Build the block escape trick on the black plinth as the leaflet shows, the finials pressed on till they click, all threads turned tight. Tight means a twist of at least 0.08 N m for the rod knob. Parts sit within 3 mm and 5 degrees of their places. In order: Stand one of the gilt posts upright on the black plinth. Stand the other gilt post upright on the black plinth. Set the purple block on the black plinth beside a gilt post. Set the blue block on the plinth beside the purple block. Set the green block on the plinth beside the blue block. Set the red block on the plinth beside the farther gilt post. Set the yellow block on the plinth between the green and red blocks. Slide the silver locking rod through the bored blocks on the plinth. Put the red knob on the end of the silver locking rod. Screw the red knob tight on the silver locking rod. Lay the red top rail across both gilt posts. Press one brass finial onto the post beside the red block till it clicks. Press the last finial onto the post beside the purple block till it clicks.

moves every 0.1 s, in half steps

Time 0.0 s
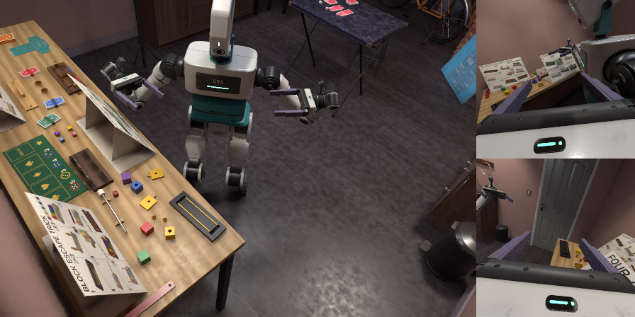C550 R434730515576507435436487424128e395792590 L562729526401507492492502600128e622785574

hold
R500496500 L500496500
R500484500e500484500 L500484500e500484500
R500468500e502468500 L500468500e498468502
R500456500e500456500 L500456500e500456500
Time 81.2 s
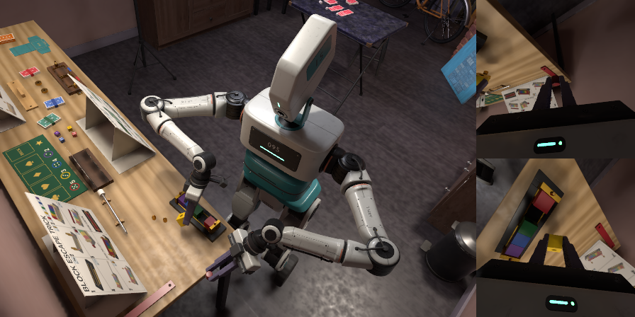C550 R482775405483594469475466409035e444708482 L504763348433571477533500406021e620707343

R539478517488522444500e493506590
R541478518492522442500e499502582
R541476518494522442500e503506578
R537476517498522442500
R537478517502520442500
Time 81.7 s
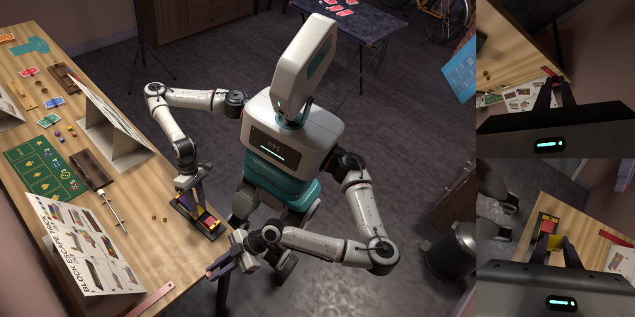C550 R493769410527588462441483421035e444710504 L504763349433571477533500406021e620706343

R531496515502514454500
R518526509501508472500
R508534504503504486500
R504518502
R500504502500500500500
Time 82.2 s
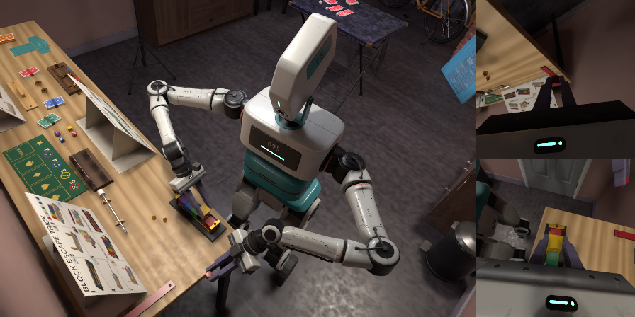C550 R498772412545580460433500426035e445714511 L504763348433571476533500406021e620706343

hold
R500500500
hold
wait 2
R500504498
R500510498
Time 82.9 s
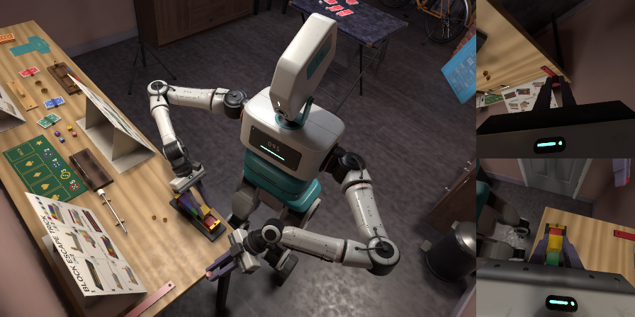C550 R498773412545580460433500425035e445714511 L504763349433571476533500406021e620706343

R500512498
R500508500
R502504498
R504502496
R504504496
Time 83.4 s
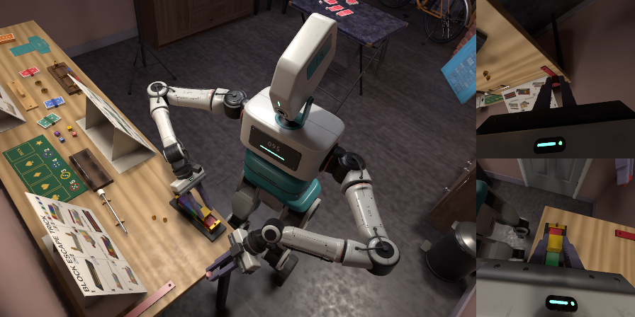C550 R498775412545580460433500425035e445715510 L504763348433571476533500406021e620706343

R502504500498500498500
R500506502494500494500
R496508504490500490500
R496510504490500488500
R496510504490500488500
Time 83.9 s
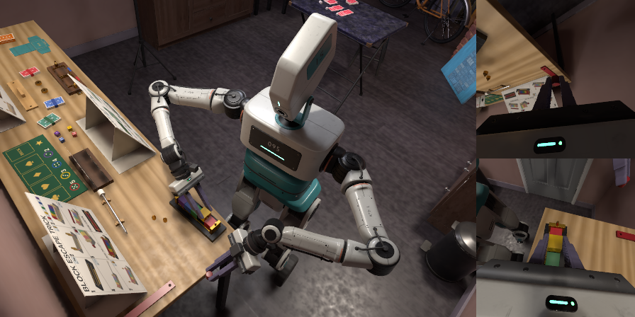C550 R498777412550574456433500425035e446716514 L504763349433571477533500406021e620706343

R496506502492500492500
hold
hold
hold
R502508502492500508500
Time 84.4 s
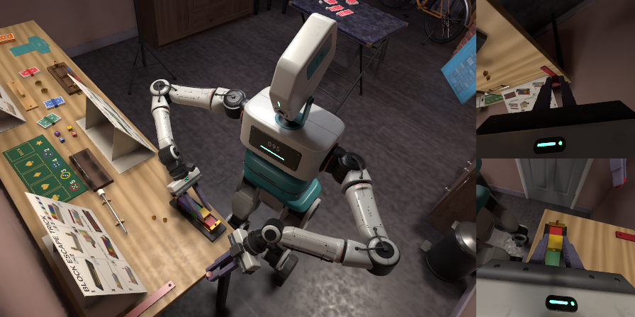C550 R497778412553571453433500425035e447717517 L504763348433571476533500406021e620706343

R502518504483500513500
R502520504488502510500
R502518502
R502512502500500500500
R502504502
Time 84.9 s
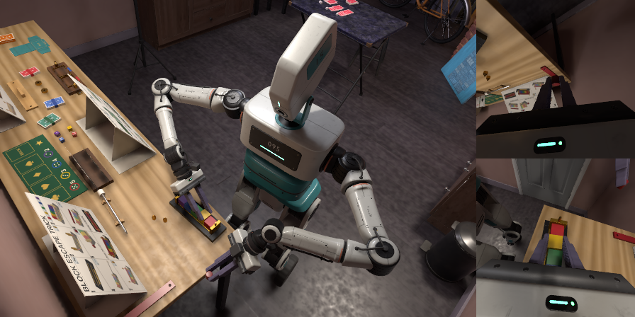C550 R498782413548570447433490426035e448717520 L504763348433571476533500406021e620706343

R500502502506500494500
R498502498512500488500
R498504498512500490500
R500504498506500494500
R500506498
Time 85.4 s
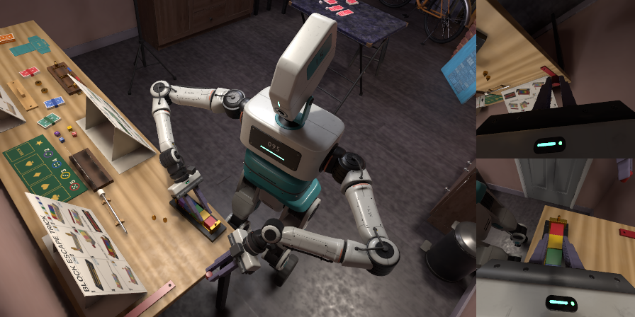C550 R497783413553570452433500426035e447718517 L504763348433571476533500406021e620706343

R498506500
hold
hold
R500500500
hold
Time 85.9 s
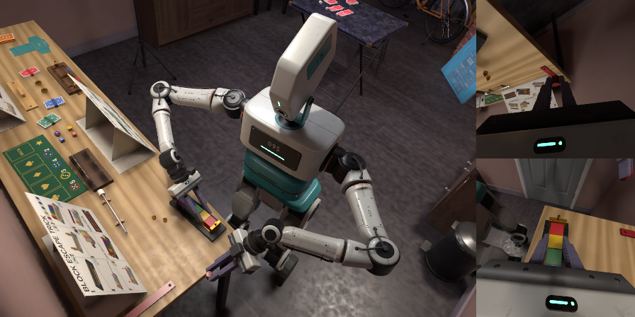C550 R497783413553570452433500426035e447719516 L504763348433571476533500406021e620706343

hold
R500500500500500500512
hold
hold
hold
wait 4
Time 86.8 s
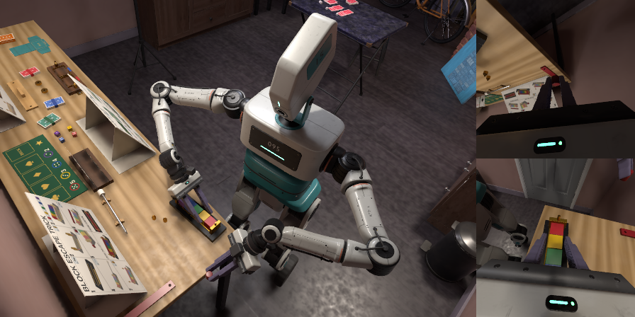C550 R497783413553570452433500426047e447719516 L504763348433571476533500406021e620706343

R492474506500500500497
R480450513502500502500
R455454520508500506500
R429472523514500511500
R409490525519502515500
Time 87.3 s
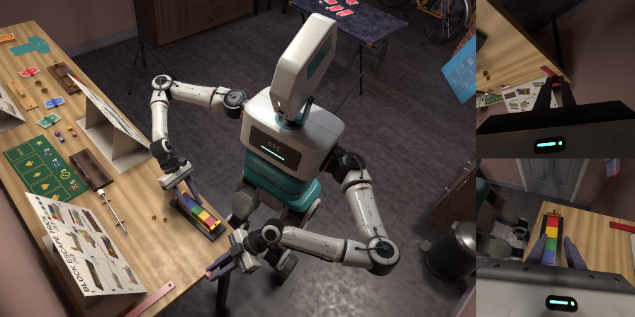C550 R485774417548577457433501426044e448714521 L504763348433571476533500406021e620706343

R401504526523504517500
R399510526523504519500e494488488
R397510526523502521500e493486484
R395508526523502521500
R395506526523504521500
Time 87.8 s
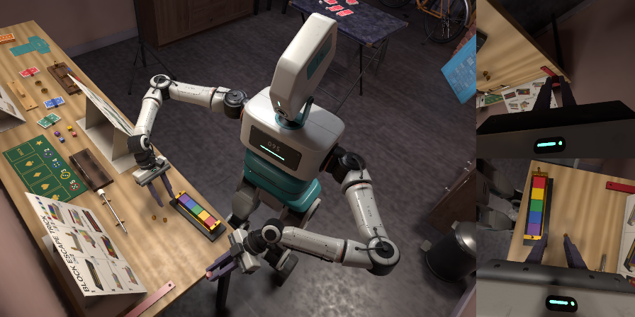C550 R457776425532591474430504429044e447711517 L504763348433571476533500406021e620706343

R395504526523504521500
R395504526523504521500
R395504526521504523500
R395504526521504523500
R395504526521504523500
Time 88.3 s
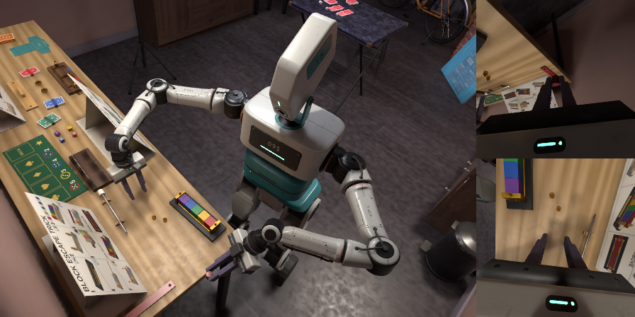C550 R428777432513599493426505433044e444710509 L504763349433571476533500406021e620706343

R395506526521504523500e492490458
R395508526521504523500e494492456
R395512526521504525500e494492454
R397520526521504525500e496498450
R399522524519504523500
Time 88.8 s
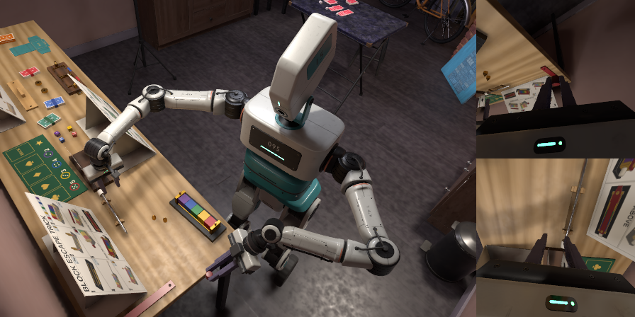C550 R399780440493599513422503437044e443709497 L504763348433571476533500406021e620706343

R415522521517502521500
R435518516513502517500
R464512509
R488506502502500506500
hold
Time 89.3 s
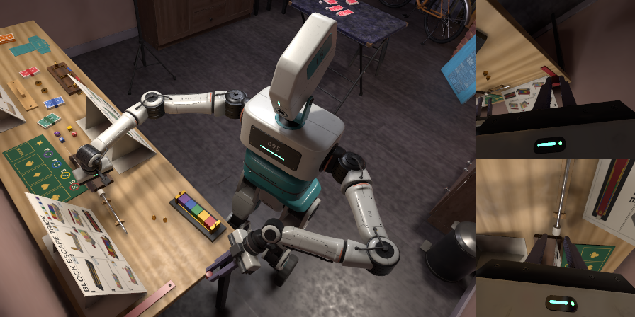C550 R388783443484597521421500438044e443710489 L504763349433571477533500406021e620706343

hold
R500500500
hold
hold
R498516500500498500492
R496532502
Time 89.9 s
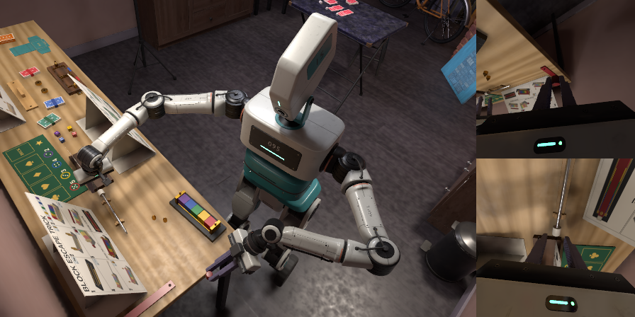C550 R388785443484597521422500438044e443711489 L504763348433571476533500406021e620706343

R496538504
R498536502
R498532502
R498526502
R498516502
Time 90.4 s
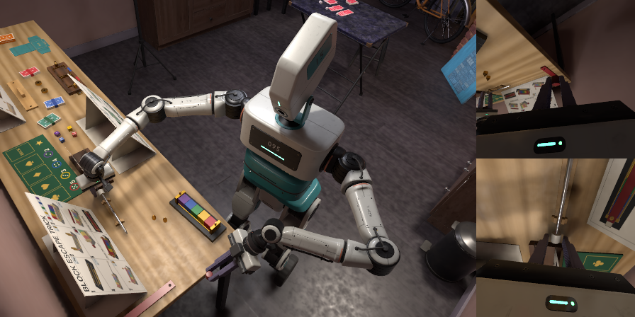C550 R387794444484597521422500438036e443714488 L504763348433571476533500406021e620706343

R500506502
hold
hold
hold
R500500500500500498464
hold
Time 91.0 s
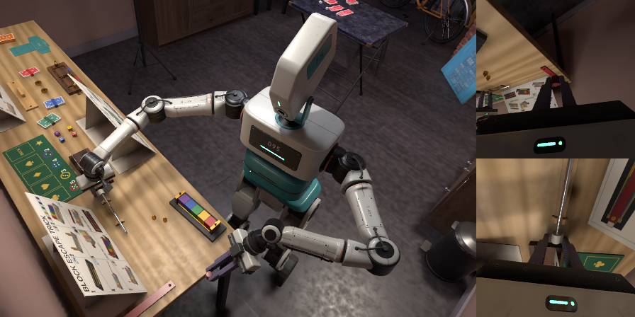C550 R387794444484597521422501438036e444715488 L504763348433571476533500406021e620706343

hold
hold
hold
hold
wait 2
R500488494
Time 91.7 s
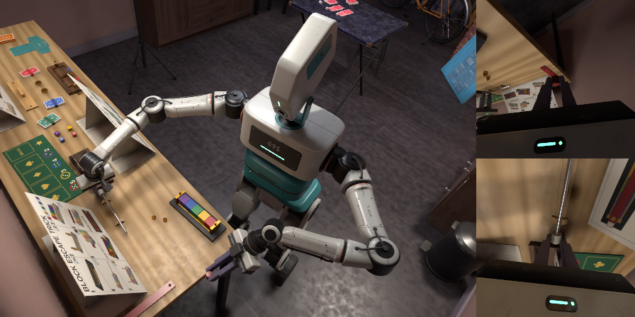C550 R387794444485597520422501438023e444715488 L504763348433571476533500406021e620706343

R501468484
R507452478
R517446479
R523450483498498500500
R524456489
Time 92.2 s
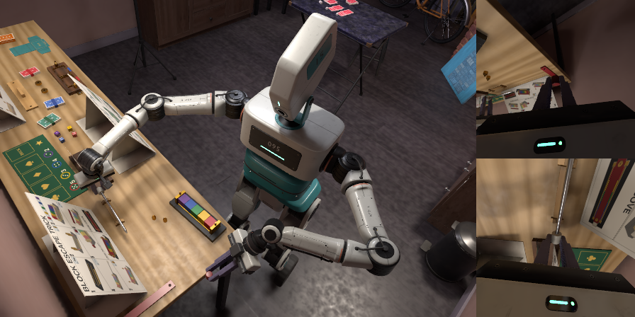C550 R390783439484597520422500437023e443710487 L504763348433571477533500406021e620706343

R520468493
R510486496
hold
hold
hold
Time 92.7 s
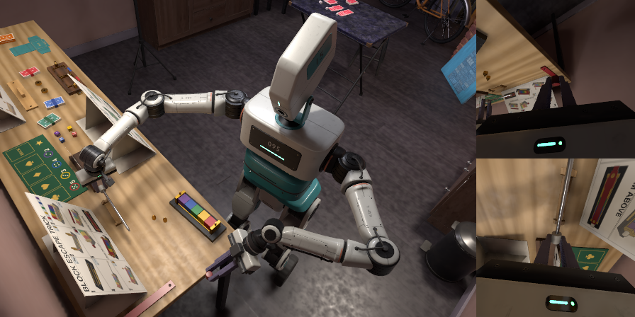C550 R393779438484597520422500437023e443709488 L504763348433571476533500406021e620706343

hold
R512498510500498500500 L504504510516492501500
R525498521500496500500 L505510522534482503500
R533496531 L507514530546476504500
R539496537500496498500 L509516534554474502500
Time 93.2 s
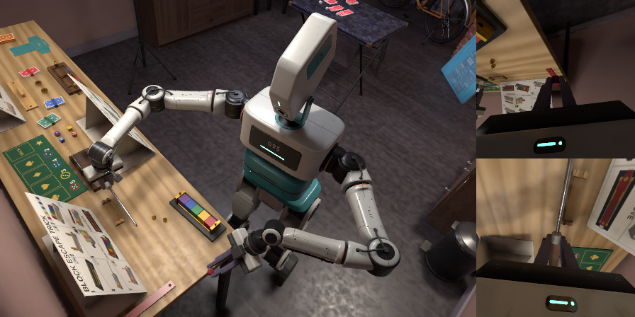C550 R398778443483597520424500435023e443708496 L505766354435575487546526415021e621708343

R541496540500496498500 L509516534556472500500
R543496540500496498500 L509516534554470498500
R541498542500496498500 L509516536554470496500
R536500543 L509516536554470494500
R531500541500498500500 L509514534552470490500
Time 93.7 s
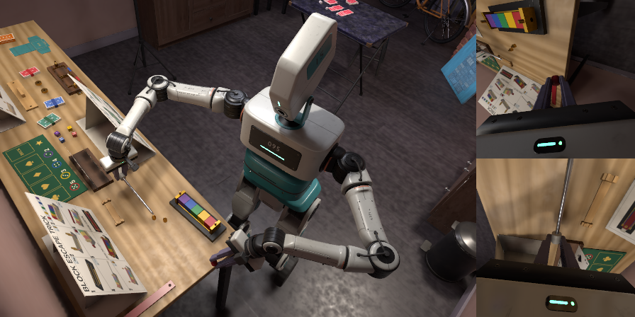C550 R409778455482597519426500432023e445708512 L508770363438578509567559455021e623713343

R527502537500496500500 L509514534552470488500
R523504537500496498500 L511516536553470486500
R521504539 L511514536551470484500e498506500
R521504539500498498500 L511514536551470480500e494506500
R519506539502496500500 L509512534549470478500
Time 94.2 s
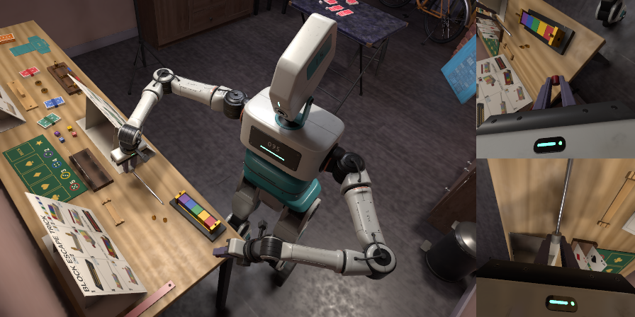C550 R415779465481597518429500430023e449708524 L510774373445578531583555508021e622716343

R519508539502496500500 L511514534549470476500
R519510539500496498500 L511514534547470474500
R515510533 L511514536545472472500
R513512526500498500500 L511512534545472468500
R511516522500496500500 L511512532545472466500
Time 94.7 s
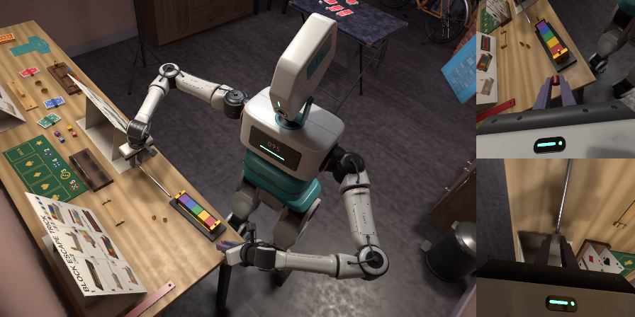C550 R419782474480596518431500427023e453708533 L513778383455573551585517550021e619720344

R513518522500494500500 L511512534543472464500
R513518520 L513512534539474461500
R509518516500498498500 L513514534539476461500
R510518512500498498500 L509514532538476459500e478510503
R508518510 L505516534533478461500e474508503
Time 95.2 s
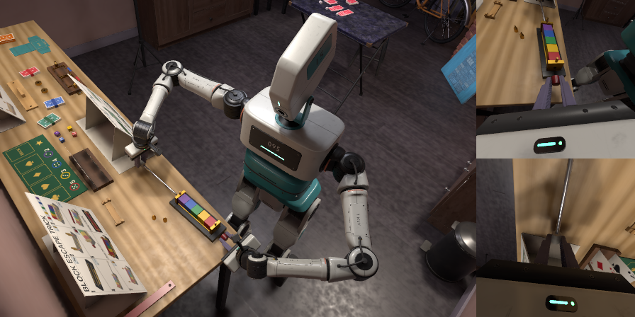C550 R422787479480596518433500425023e456708538 L516781392466565568567465566021e613724344

R506510506 L493524534523484473500e472514505
L483532529513492486500e472520507
L487522516
L496506504
hold
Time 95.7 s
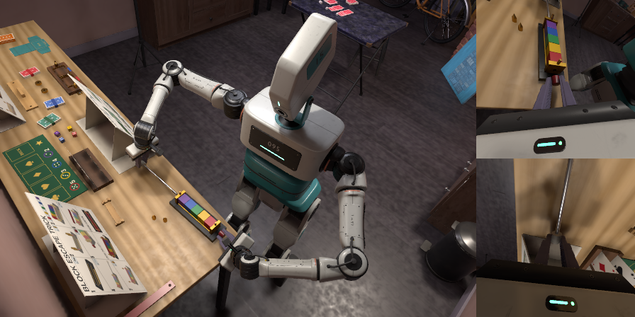C550 R423788480480596518433500425023e457708538 L514786397469562572559453566021e608727346

R500500500
L500500500500500500500
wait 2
R504500496
R508500492
R510498490
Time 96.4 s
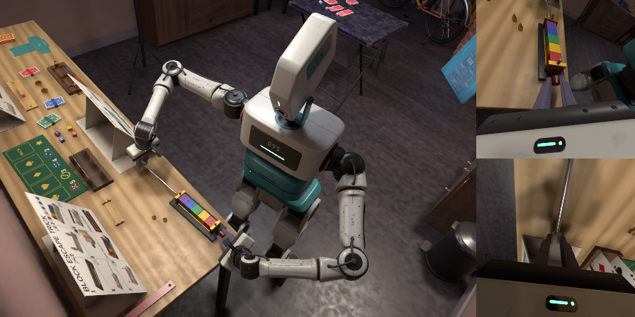C550 R424789479480596518433500425023e456708538 L514786397469562572559453566021e608727346

R510498490
R512500488
R513500486
R515500487
R517500487
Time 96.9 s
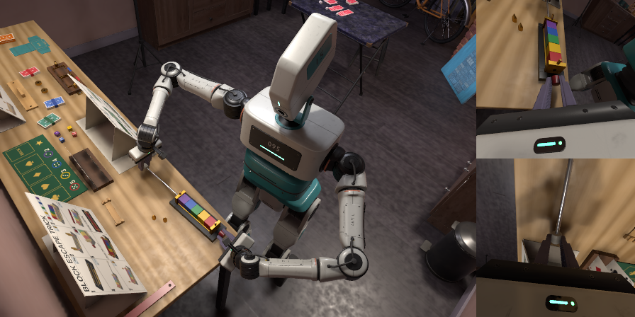C550 R427788476480596518434500425023e455708536 L514786397469562572559453566021e608727345

R519500485
R519498485
R512498490
R504500496
hold
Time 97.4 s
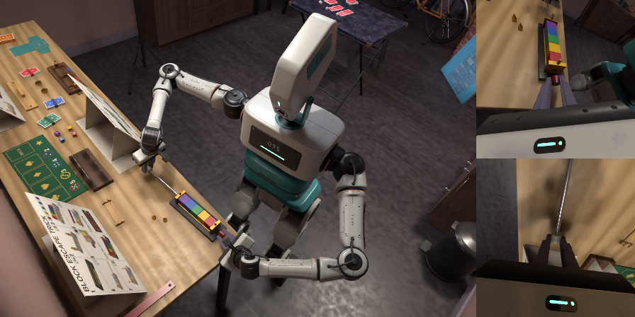C550 R430788473480596518433500425023e454709534 L514786397469562572559453566021e608727345

hold
hold
R519498485
R535498467
R541500461
R541500461
